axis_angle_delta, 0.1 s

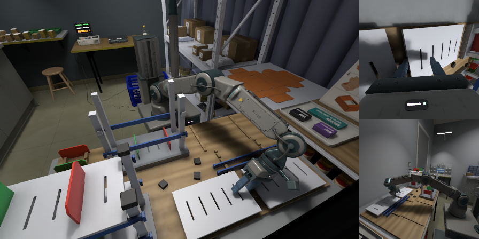R 709 41 866, -6 -57 -82, -9 -81 57, 57. Base. Camera 881 -273 1420, -70 33 -63, 44 90 -1

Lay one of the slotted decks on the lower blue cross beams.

position: 0.0 0.0 0.1; rotation: -1.00 0.06 0.00 3.9; gripper: 5.7
base: 0.0 0.0 0.0
